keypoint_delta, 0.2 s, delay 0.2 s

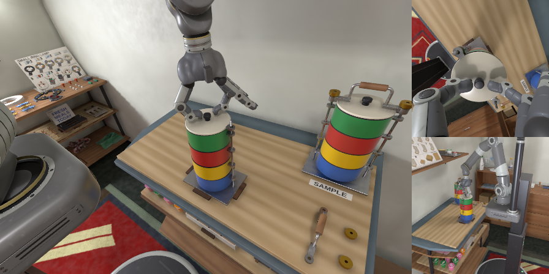R -27 288 462, 1 100 3, 95 -2 30, 27, tips 0 -27 157, 30 124 158, 0 24 160, -30 122 159. Base. Camera 582, -7 62 78, 99 11 0

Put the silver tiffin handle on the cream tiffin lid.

R557475460502500505495501493t500502500i500499500m500496498r500502498 B500500500
